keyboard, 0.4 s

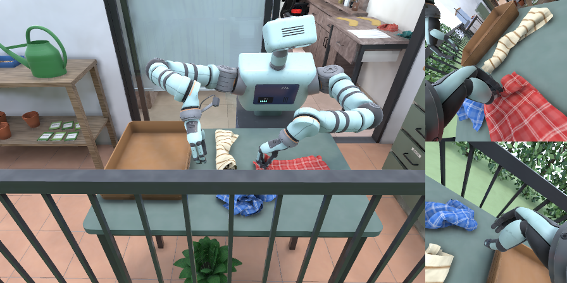R -39 521 638, 25 97 -3, -12 0 -99, 26, tips 13 20 105, 18 59 106, 4 59 105. L 170 609 694, -1 100 0, 100 1 0, 0, tips 9 -41 101, 17 -43 104, 3 -47 105. Base. Camera 1468, -1 59 81, 100 2 0

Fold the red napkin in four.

L> a9 f11 j1
